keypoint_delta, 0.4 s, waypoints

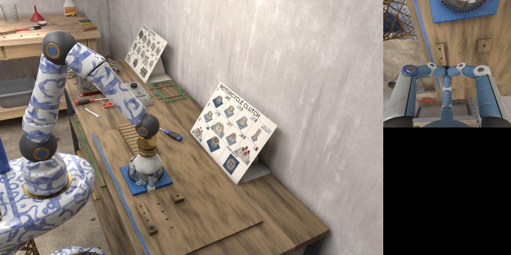R -96 782 787, 0 100 -1, 99 -1 -16, 4, tips 0 -12 132, 8 5 133, -8 5 132. Base. Camera 919, 4 56 83, 100 -7 0

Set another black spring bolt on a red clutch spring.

R494500545507501488493501516t500505497i492495494m508495494 B500500500
